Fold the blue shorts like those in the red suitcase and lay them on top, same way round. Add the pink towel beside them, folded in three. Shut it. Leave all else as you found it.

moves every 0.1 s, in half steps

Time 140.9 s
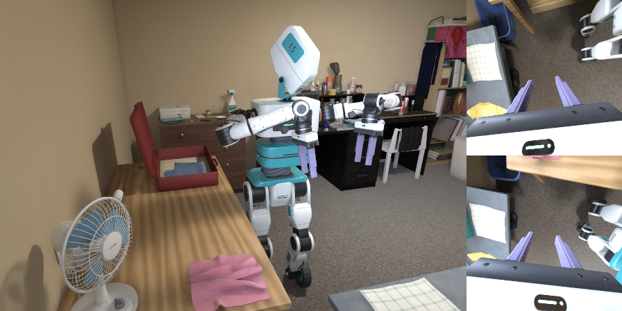C519 R574618511517598490475514596060e492578530 L640618540490598483475514596060e695563610

B567500500
B565500501
B562500501
B557500500
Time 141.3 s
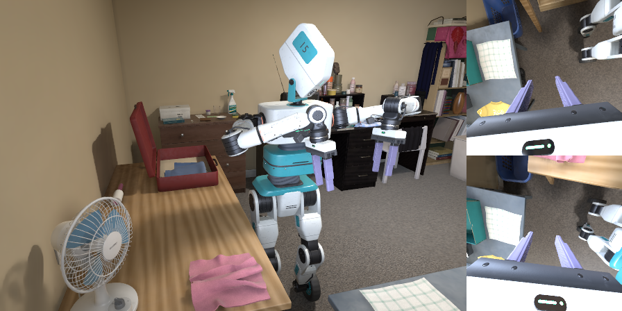C519 R581618483517598490475514596060e499578501 L647618512490598483475514596060e702563582

B552500500
B547500500
B541500500
B534500500
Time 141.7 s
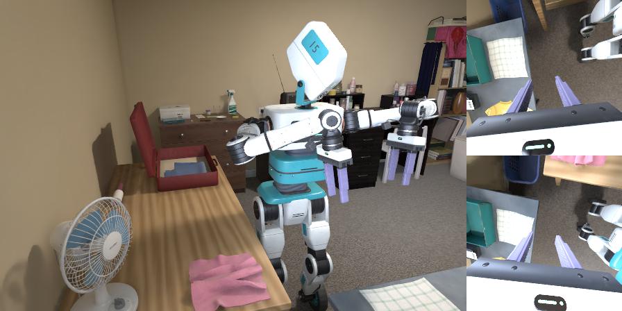C519 R586618463517598491475514596060e504578481 L651618493490598483475514596060e707563561

B526500500
B518500500
B510500500
B503500499
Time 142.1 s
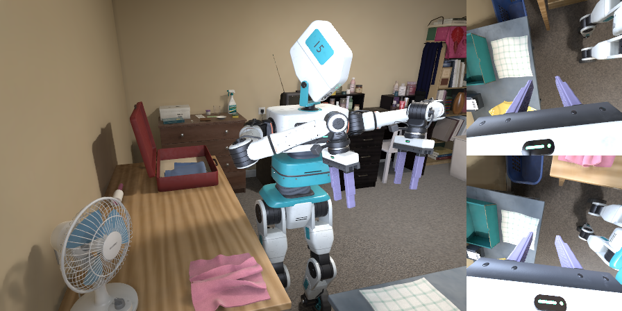C519 R588618456517598491475514596060e506578472 L653618486490598483475514596060e709563553

B500500495
B501500489
B502500482
B502500475
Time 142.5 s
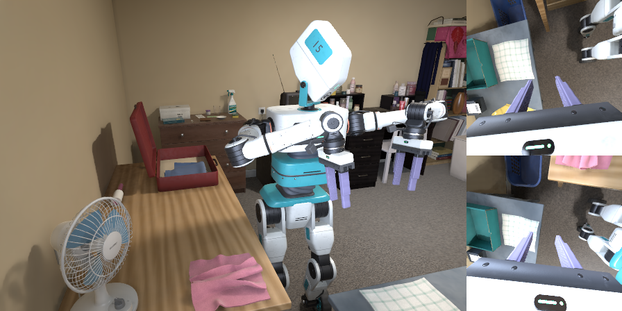C519 R583618456517598490479514597060e503578474 L649618483489598483479514597060e709563548

R498500499500502500500 L498500499 B502500469
B502500463
L498500499 B503500457
B503500451
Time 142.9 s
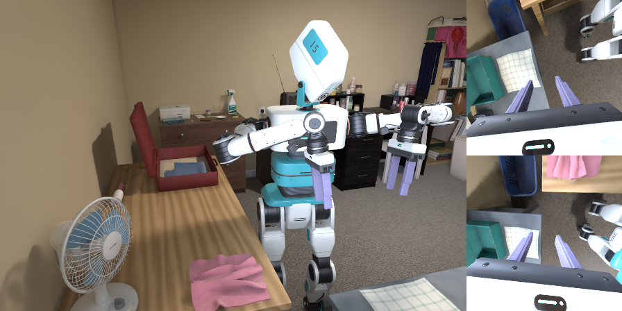C519 R568618455515598487492514599060e492578482 L637618473487598485491514599060e705563532

B504500446
R498500501 B504500442
L498500499 B504500437
B504500433
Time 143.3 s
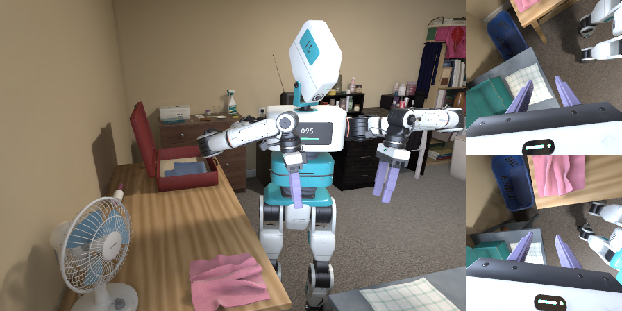C519 R546618457513598485510514598060e477578497 L617618462484598488510514599060e695563508

B504499429
B504499426
B505500423
B505500421
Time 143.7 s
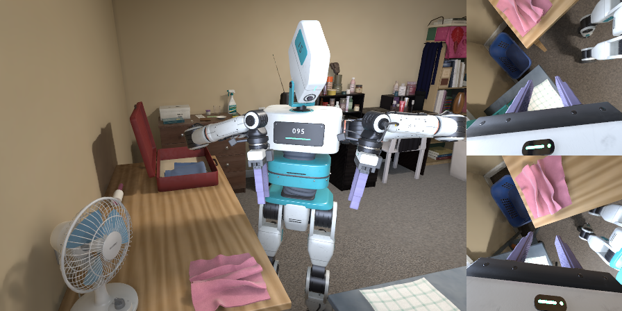C519 R520618465509598482533514593060e462578520 L590618454482598492533514594060e677563481

L501500498 B505500420
B505500419
B505499418
B505499417
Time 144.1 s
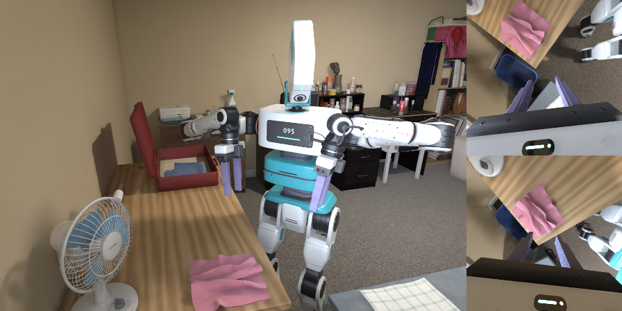C519 R494618481504598481555514582060e452578548 L559618452481598497555514582060e650563456

B505500418
B505500419
B505500421
B505499423
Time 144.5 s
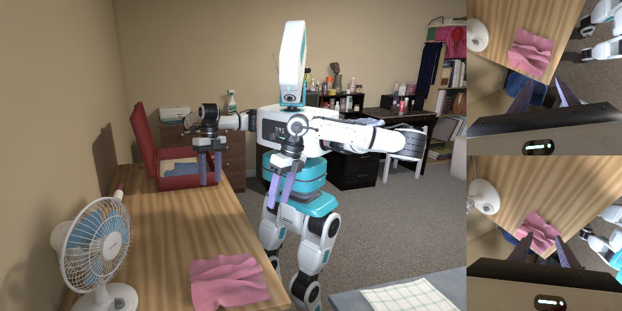C519 R474618502499598480574514566060e450579578 L529618458480598502574514566060e618563439

B505499425
B504500428
B504500432
B504500436
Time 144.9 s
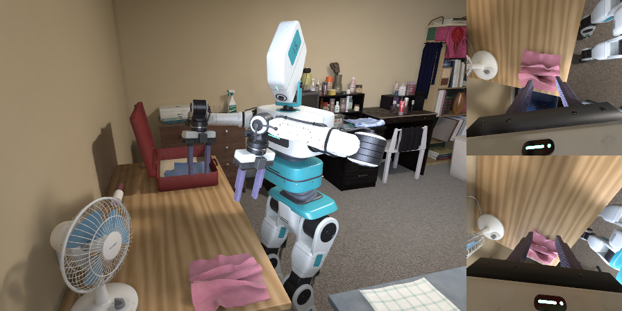C519 R460618525495598481587514548060e454579604 L505618469481598506587514548060e587563431

B504500441
B503500445
B503500450
B503500456
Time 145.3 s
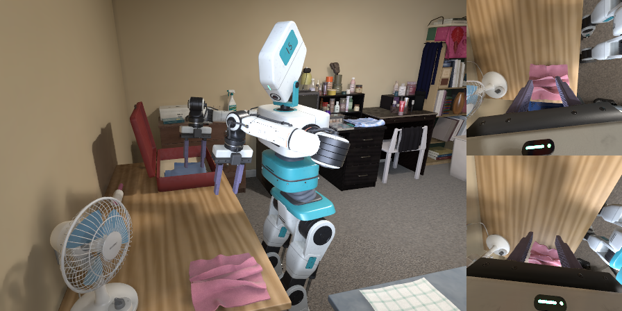C519 R454618543492598482593514533060e461579623 L489618481482598509593514533060e562563430

R501500498 L502500499 B502500462
B502500468
B502500474
B501500480
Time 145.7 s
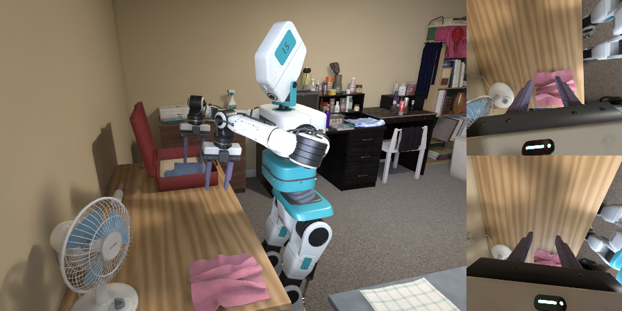C519 R452618553490598483596514524060e467578634 L481618488483598510596514524060e548563431

B501500487
R501500498 B500500493
L501500498
hold
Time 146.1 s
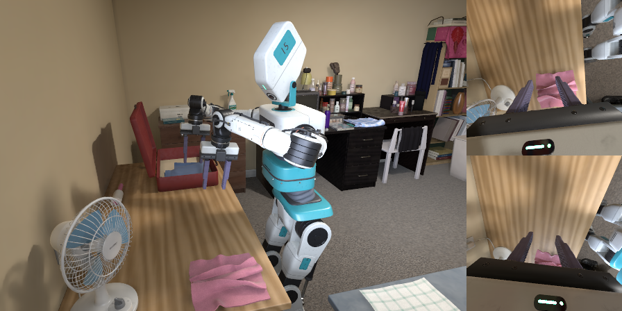C519 R451618555490598483597514522060e469578636 L479618490483598511596514523060e544563432

hold
hold
R500502500 L500502500
R500508500e500508500 L500508500e500508500
R500522500e500522500 L500522500e500522500
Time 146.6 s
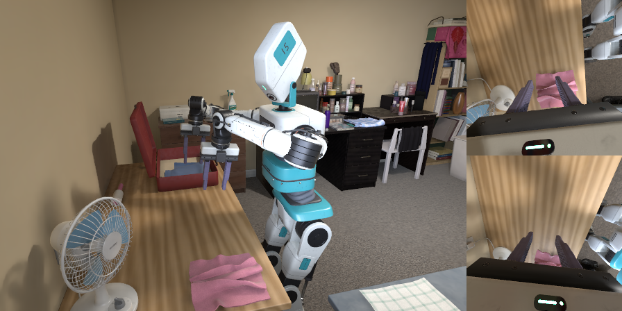C519 R452619555490598483596514522060e469579636 L480619490483598511596514523060e545564431

R500536500e500536500 L500536500e500536500
R500546500e499544502 L500546500e500544500
R500554500e499548502 L500554500e501548498
R500546500e499544502 L500546500e500542500
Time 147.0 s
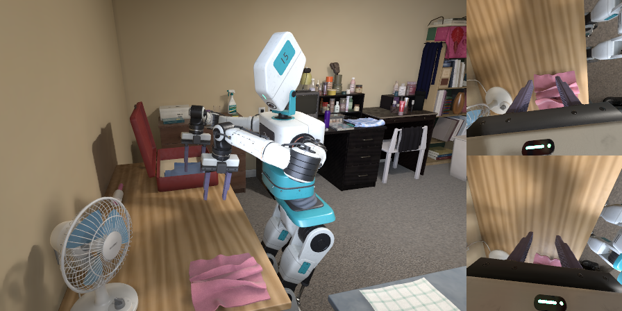C519 R452630555490598483596514522060e469589636 L480630490483598511596514523060e545573431

R500540500e500540500 L500540500e500540500
R500538500e500540500 L500538500e500540500
R500538500e500540500 L500538500e500540500
R498540499e500540500 L500538500e500540500
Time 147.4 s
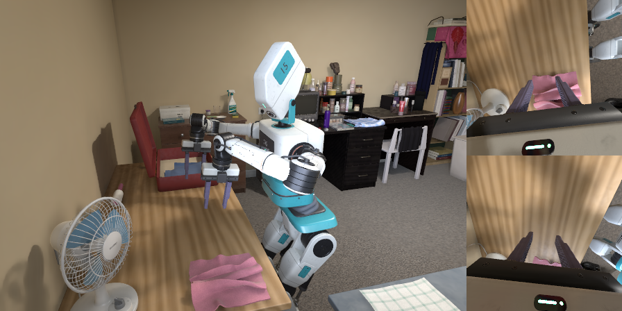C519 R452639555490598483596514522060e469598636 L480639490483598511596514523060e545582431

R500540500e500540500 L500540500e500540500
R500540500e500540500 L500542500e500540500
R500540500e500540500 L500540500e500540500
R500532500e501536498 L500530500e499536502
